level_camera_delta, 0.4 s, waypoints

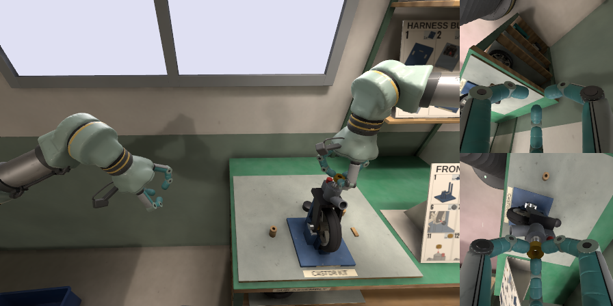R 281 356 365, 0 100 0, 23 0 97, 20, tips 0 -20 131, 15 8 132, -16 8 131. L -192 412 364, 29 92 25, -94 23 27, 28, tips 0 22 133, 19 -11 133, -19 -11 132. Base. Camera 614, 0 60 80, 100 0 0

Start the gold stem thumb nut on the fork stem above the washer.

R498505501503499500485t500507496i489495493m511493492 L500500500500500500501t500500500i500500500m500500500 B500500500
